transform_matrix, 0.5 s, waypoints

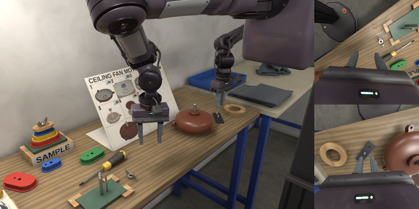R 357 -209 85, 0 0 -100, 9 100 0, 20. L 303 298 132, 0 0 -100, 59 81 0, 49. Base. Camera -215 796 577, 64 -65 -41, -71 -70 1
right matrix: -0.996 0.088 0.000 0.357 0.088 0.996 0.001 -0.209 0.000 0.001 -1.000 0.085; gripper: 0.020
left matrix: -0.806 0.591 0.004 0.303 0.591 0.806 -0.003 0.298 -0.005 0.000 -1.000 0.132; gripper: 0.049
base: 0.000 0.000 0.000

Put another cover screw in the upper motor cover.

right matrix: -0.991 0.131 -0.001 0.356 0.131 0.991 0.001 -0.217 0.001 0.001 -1.000 0.026
left matrix: -0.806 0.591 0.003 0.303 0.591 0.806 -0.003 0.299 -0.005 -0.001 -1.000 0.131
